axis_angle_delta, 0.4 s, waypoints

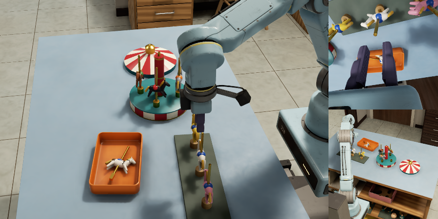R 548 231 994, -5 1 -100, 11 99 0, 22. Camera 749 939 1622, -13 -77 -62, -99 17 0

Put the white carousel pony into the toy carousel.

position: -0.9 -0.4 -5.3; rotation: -0.12 0.13 0.98 1.6
